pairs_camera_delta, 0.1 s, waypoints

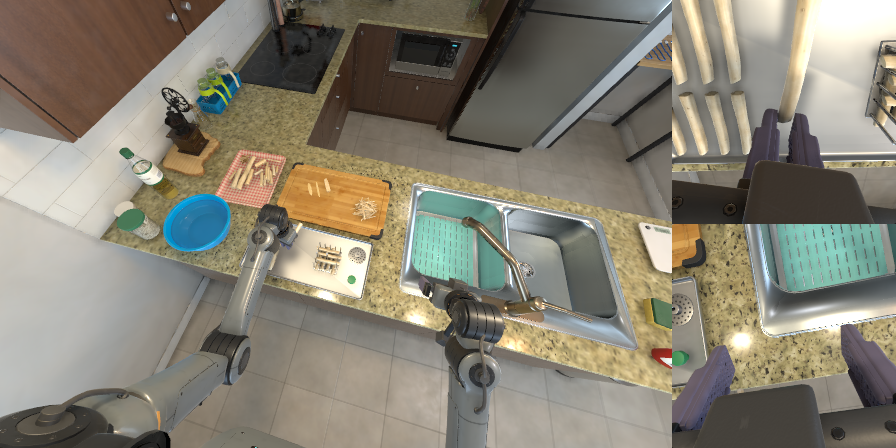R 292 175 643, 13 -4 99, 97 23 -12, 94. L -183 75 867, 0 45 89, 89 41 -21, 13. Base. Head 15 63. Camera 1814, 0 -46 -89

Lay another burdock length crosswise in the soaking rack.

R: position x=+1 y=+0 z=-1 | L: position x=+60 y=+27 z=-36 rotation rx=+0.1 ry=+26.7 rz=+52.4 grip=-2 | base forward=+1 left=+0 turn_left=+0.0 | head pan=-0.4 tilt=+0.0
